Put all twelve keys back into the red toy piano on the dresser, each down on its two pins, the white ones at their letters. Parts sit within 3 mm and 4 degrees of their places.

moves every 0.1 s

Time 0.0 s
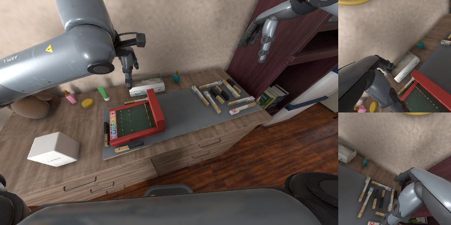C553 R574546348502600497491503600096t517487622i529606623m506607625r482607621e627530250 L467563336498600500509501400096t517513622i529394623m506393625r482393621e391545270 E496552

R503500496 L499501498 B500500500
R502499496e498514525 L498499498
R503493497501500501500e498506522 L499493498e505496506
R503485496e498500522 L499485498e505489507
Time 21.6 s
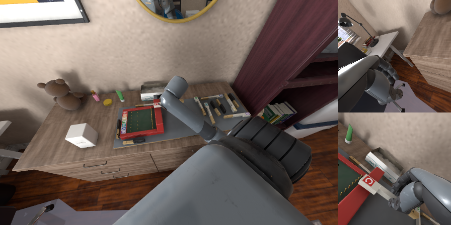C553 R497623358500600500481500598008t517535623i525560624m506559624r486543556e561617284 L348619227500600501590501456023t517473624i525433625m506433625r486432621e410570132 E462552

R446501507
R446502507500500500500
R446502506
R447501506
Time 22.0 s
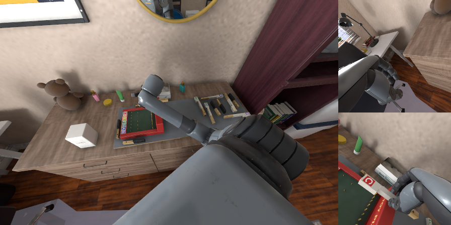C553 R474623361500600500482500598008t517535623i525560624m506559624r486543556e543616295 L348619227500600501590501456023t517473624i525433625m506433625r486432621e410570132 E462552

R448501506 L498502499
R452502506
R461505504
R472509503500501501500
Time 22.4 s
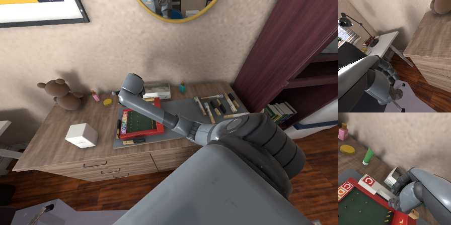C553 R454623363501600500482500598008t517535623i525560624m506559624r486543556e527613300 L348619227500600501590501456023t517473624i525433625m506433625r486432621e410570132 E462552

R485518502 L499502500
R495527501
R499532500e521506495
R499531500
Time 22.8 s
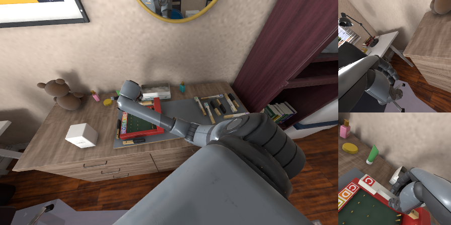C553 R450633364500600500482500598008t517535623i525560624m506559624r486543556e527614299 L348619227500600501590501456023t517473624i525433625m506433625r486432621e410570132 E462552

R498525500
R498516499 L498502499
R498508499
hold
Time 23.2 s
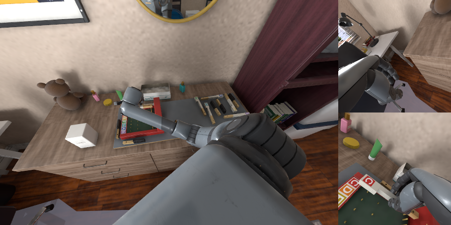C553 R450640364500600500482500598008t517535623i525560624m506559624r486543556e528615297 L348619227500600501590501456023t517473624i525433625m506433625r486432621e410570132 E462552

L499502501
hold
R500502500
R500503500
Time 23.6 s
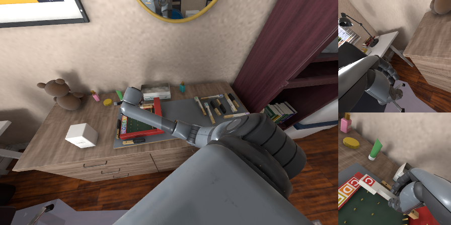C553 R450640364500600500482500598008t517535623i525560624m506559624r486543556e528615297 L348619227500600501590501456023t517473624i525433625m506433625r486432621e410570132 E462552

R501504500501499500500
R502505500501498500500
R502505501501498500500
R501505501501499500500
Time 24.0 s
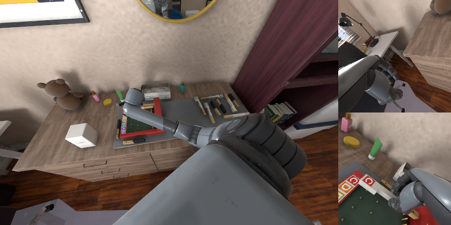C553 R451641364499600502481498598008t517535623i525560624m506559624r486543556e530616297 L348619227500600501590501456023t517473624i525433625m506433625r486432621e410570132 E462552

R501505500501499500500
R500506500
R499507500
R499508499
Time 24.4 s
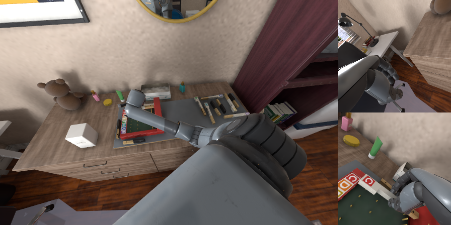C553 R452643365499600503479497598008t517535623i525560624m506559624r486543556e531616296 L348619227500600501590501456023t517473624i525433625m506433625r486432621e410570132 E462552

R499507499
R498506500
R498506500
R499506499
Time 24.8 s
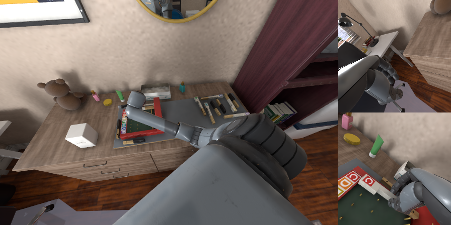C553 R452646365499600503479497598008t517535623i525560624m506559624r486543556e532616295 L348619227500600501590501456023t517473624i525433625m506433625r486432621e410570132 E462552

R499506499
R499506500
R499506500
hold
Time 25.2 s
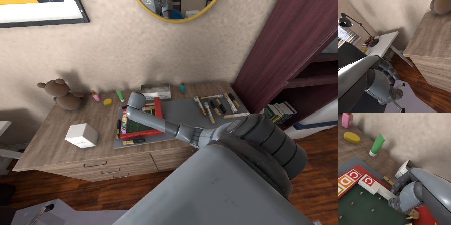C553 R452647365499600503479497598008t517535623i525560624m506559624r486543556e532617295 L348619227500600501590501456023t517473624i525433625m506433625r486432621e410570132 E462552

hold
hold
hold
Rt502516495i499491497m500493497
Rt501505498i500497499m500497499
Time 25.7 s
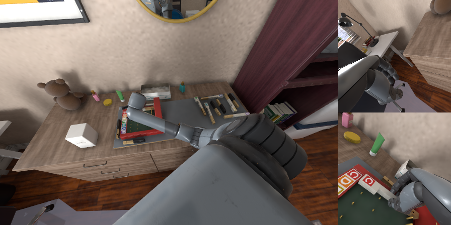C553 R452648365499600503479497598008t517535623i525560624m506559624r486543556e532617295 L348619227500600501590501456023t517473624i525433625m506433625r486432621e410570132 E462552

Rt500499500i500501500m500501500
Rt500499500m500501500
Rt500499500i500502500m500502500
Rt500498500i500502500m500502500
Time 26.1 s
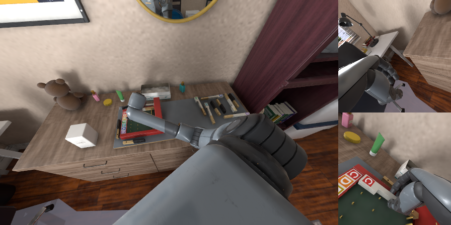C553 R452648365499600503479497598013t517532624i525562624m506561624r486543556e532617295 L348619227500600501590501456023t517473624i525433625m506433625r486432621e410570132 E462552

Ri500502500m500502500
hold
Rt500498500m500501500r500499505
Rm500501500
Rr500499505
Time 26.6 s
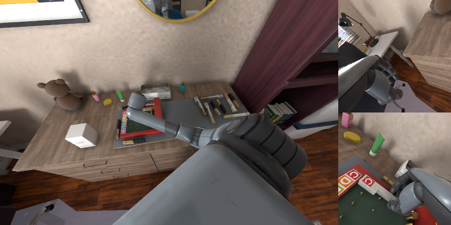C553 R452648365499600503480497598017t517530623i525563624m506563624r487542560e532617295 L348619227500600501590501456023t517473624i525433625m506433625r486432621e410570132 E462552

Ri500501500r500499505
R498501500r500499505
R498497500
R498492500
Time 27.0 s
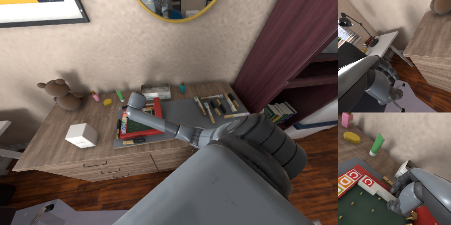C553 R452647365499600503480497598018t517530623i525564624m506564624r487540565e532616295 L348619227500600501590501456023t517473624i525433625m506433625r486432621e410570132 E462552

R498488503499500499500
R499487508497501499500t500498500i500502500m500502500
R499492518493503499500
R499499527489504498500 L498502500
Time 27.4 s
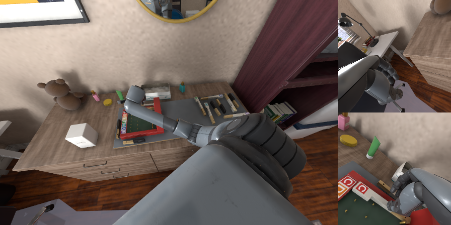C553 R452642369500600498482502598021t517528623i525566624m506565624r487540566e528614299 L348619227500600501590501456023t517473624i525433625m506433625r486432621e410570132 E462552

R498507533487504498500
R498512533488505498500
R499513525491504499500
R500510514494502499500
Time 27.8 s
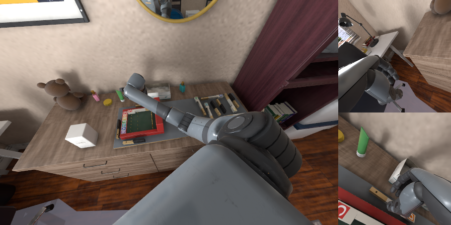C553 R452645381503598480488520597022t517528623i525566624m506566624r487540566e519606307 L348619227500600501590501456023t517473624i525433625m506433625r486432621e410570132 E462552

R500506506
hold
hold
hold
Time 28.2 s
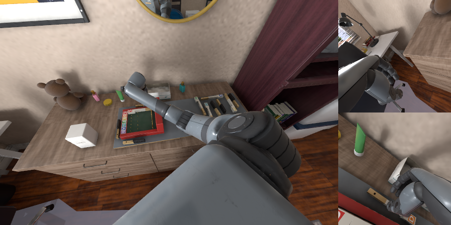C553 R452646383503597478489522597022t517528623i525566624m506566624r487540566e517605308 L348619227500600501590501456023t517473624i525433625m506433625r486432621e410570132 E462552

R499504498500500500500
R499507496
R498511495
R498514495
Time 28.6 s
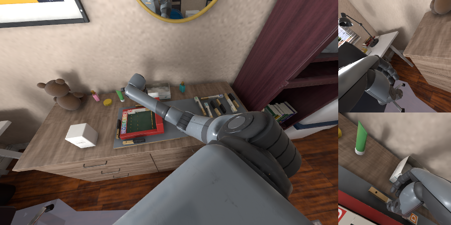C553 R452649382503598478489522597022t517528623i525566624m506566624r487540566e518606307 L348619227500600501590501456023t517473624i525433625m506433625r486432621e410570132 E462552

R499516497
R499516499
R499512500
R499508499500499500500
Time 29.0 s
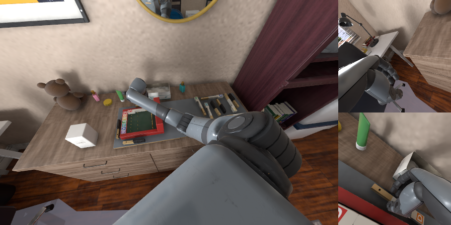C553 R452654381503597478489522597022t517528623i525566624m506566624r487540566e518607306 L348619227500600501590501456023t517473624i525433625m506433625r486432621e410570132 E462552

R499505499504499501500
R499503500508500501500
R499502500510500501500e520506499
R499501500510500501500t500502500i500498500m500498500
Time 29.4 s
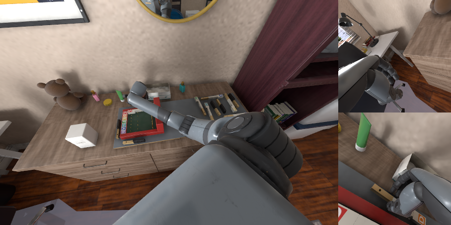C553 R452655382501599488488512598022t517528623i525566624m506566624r487540566e521609304 L348619227500600501590501456023t517473624i525433625m506433625r486432621e410570132 E462552

R499502500509500501500t500504499i500499500m500499500
R498502501509500501500t501511498i500496499m500496499r500500498
Rt500502500i500499500m500499500r500500501
R499502499502500500500t501507498i500496499m500496499r500500499
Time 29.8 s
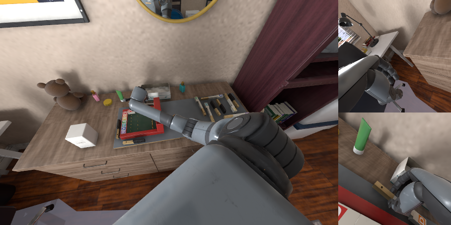C553 R452655383500600500488500599012t517534623i525564624m506563624r487540565e524611303 L348619227500600501590501456023t517473624i525433625m506433625r486432621e410570132 E462552

R499502499t500495501i500500501m500501501r500500501
Rt500498501m500497501
Rt500500501m500499500
Rt501512497i500494498m500494498r500500498
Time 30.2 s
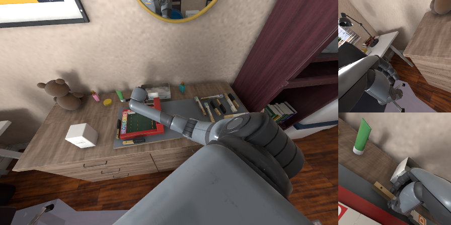C553 R452656382500600500488500599014t517532623i525564625m506561625r487540566e524611302 L348619227500600501590501456023t517473624i525433625m506433625r486432621e410570132 E462552

Rt502521493i499489497m500491496r500500497
Rt502521492i499489496m500489495
Ri499489496r500500497
Rr500500497
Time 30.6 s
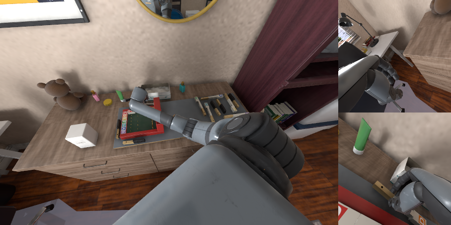C553 R452656382500600500488500599008t517536623i525561624m506559624r487541562e524611302 L348619227500600501590501456023t517473624i525433625m506433625r486432621e410570132 E462552

hold
Rr500500497
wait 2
Rr500501498
hold
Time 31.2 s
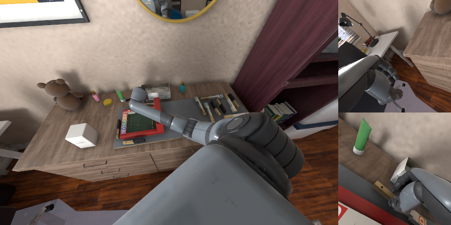C553 R452656382500600500488500599008t517536623i525561624m506559624r487541558e524611302 L348619227500600501590501456023t517473624i525433625m506433625r486432621e410570132 E462552

R499502500
Rr500501499
hold
R499502499
hold
R499501499
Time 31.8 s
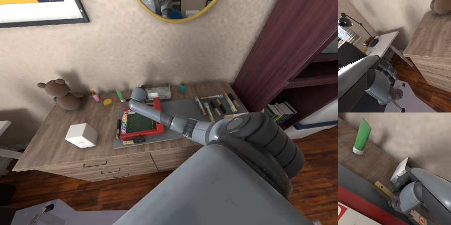C553 R452656383500600500488500599008t517536623i525561624m506559624r487542557e524611302 L348619227500600501590501456023t517473624i525433625m506433625r486432621e410570132 E462552

R499496499
R499489499
R499478499500496500500
R499468498500492500500
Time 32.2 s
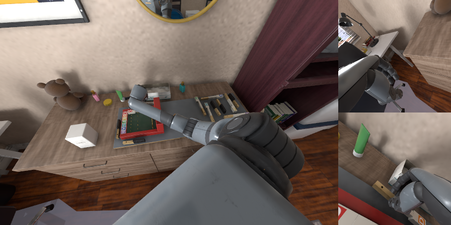C553 R452652382500600500487500599008t517536623i525561624m506559624r487542557e525611303 L348619227500600501590501456023t517473624i525433625m506433625r486432621e410570132 E462552

R500464496500485500500
R500465494500479500500
R500474493500475499500
R500484493500474500500
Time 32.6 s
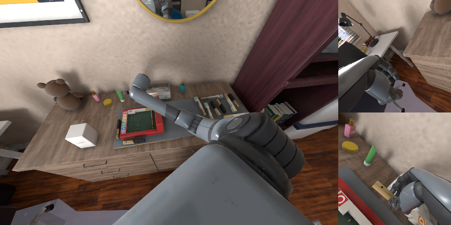C553 R452636380499600500457499590008t517536623i525561624m506559624r486542557e531609307 L348619227500600501590501456023t517473624i525433625m506433625r486432621e410570132 E462552

R500494493500474500500
R500499493500474500500
R500501493500474500500
R501501493500474500500
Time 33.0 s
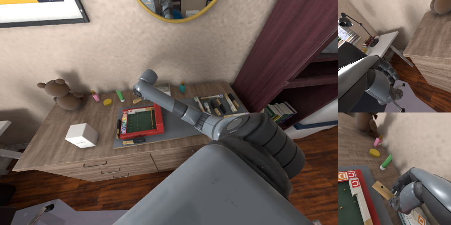C553 R453634378499600501426499567008t517536623i525561624m506559624r486542557e539607309 L348619227500600501590501456023t517473624i525433625m506433625r486432621e410570132 E462552

R501502493499474500500
R501502493499474500500
R500501493500474501500
R500501492500474500500
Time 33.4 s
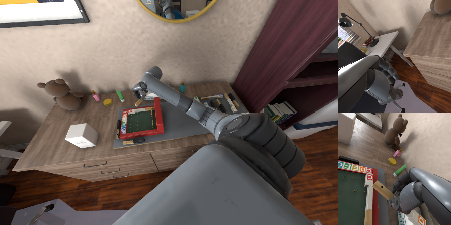C553 R454634375498600500406498533008t517536623i525561624m506559624r487542557e543603313 L348619227500600501590501456023t517473624i525433625m506433625r486432621e410570132 E462552

R501501492499474500500
R501501493499473500500
R500501493499474500500
R500502493499474500500
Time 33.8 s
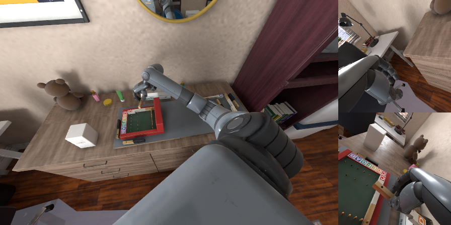C553 R455633372497600498400497494008t517536623i525561624m506559624r486542557e542598318 L348619227500600501590501456023t517473624i525433625m506433625r486432621e410570132 E462552

R501502493500474500500
R501501493500474499500
R501501493500474499500
R500501492499474500500
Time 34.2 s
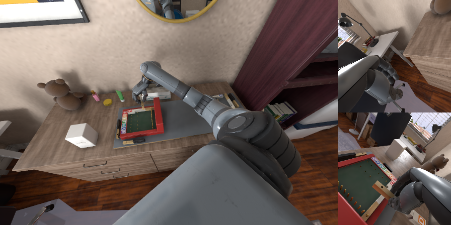C553 R456634369498600497411497455008t517536623i525561624m506559624r486542557e537593322 L348619227500600501590501456023t517473624i525433625m506433625r486432621e410570132 E462552

R500501492499474500500
R500501493500474499500
R501501493500473499500
R501501493500474499500
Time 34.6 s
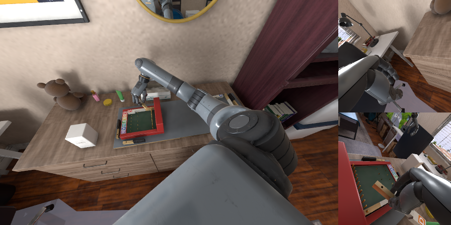C553 R456634366499600496435496424008t517536623i525561624m506559624r487542557e528588325 L348619227500600501590501456023t517473624i525433625m506433625r486432621e410570132 E462552

R500501492499474499500
R501501492499474499500
R501501492500474499500e486483506
R500501492500474499500e489480507
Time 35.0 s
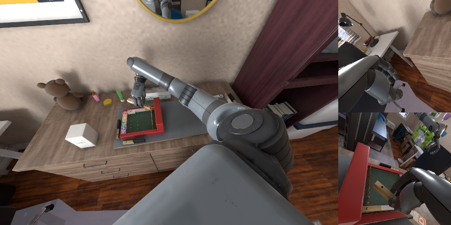C553 R457634363502600495470495405008t517536623i525561624m506559624r487542557e518582326 L348619227500600501590501456023t517473624i525433625m506433625r486432621e410570132 E462552

R500501493500474499500e490479506
R501502493500474499500e491481506
R500508493500475499500e491484502
R500514494500477499500e490488500
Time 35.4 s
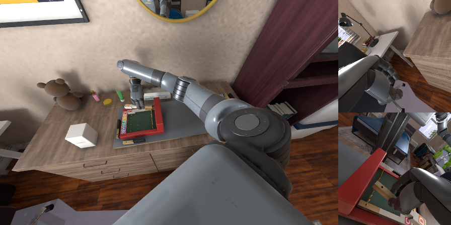C553 R458635360504600496509495400008t517536623i525561624m506559624r486542557e511574327 L348619227500600501590501456023t517473624i525433625m506433625r486432621e410570132 E462552

R500515495500483500500e494495500
R500513497500489500500
R499508498
R499503499
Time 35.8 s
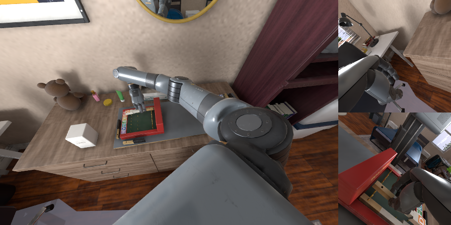C553 R458640359505600496527495404008t517536623i525561624m506559624r486542557e506574326 L348619227500600501590501456023t517473624i525433625m506433625r486432621e410570132 E462552

R499501499500500500500
hold
L498502499
R499503499500500501500
R501505499500500502500
R502505499500500502500
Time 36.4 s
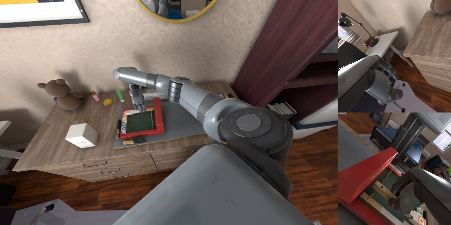C553 R458641359504600496527495404008t517536623i525561624m506559624r486542557e507574326 L348619227500600501590501456023t517473624i525433625m506433625r486432621e410570132 E462552

R503505499500500502500 L499502501
R503505499499500503500
R502505499
R500505499500500501500
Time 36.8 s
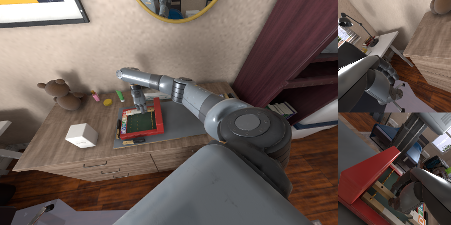C553 R459643359500600495527495404008t517536623i525561624m506559624r487542557e510575326 L348619227500600501590501456023t517473624i525433625m506433625r486432621e410570132 E462552

R499506499
R499507499
R500507499
R500506499
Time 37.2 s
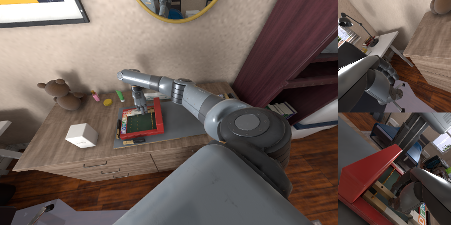C553 R460645359500600495527496404008t517536623i525561624m506559624r487542557e509576326 L348619227500600501590501456023t517473624i525433625m506433625r486432621e410570132 E462552

R499505499
R499504499
R499504499500501500500
hold
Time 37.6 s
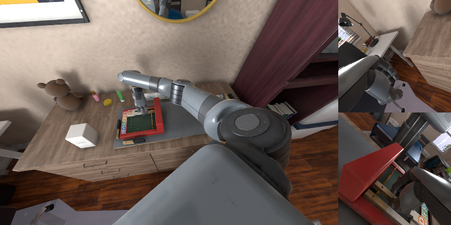C553 R460647359500600495527496404008t517536623i525561624m506559624r486542557e508577325 L348619227500600501590501456023t517473624i525433625m506433625r486432621e410570132 E462552

hold
hold
hold
hold
R499500498
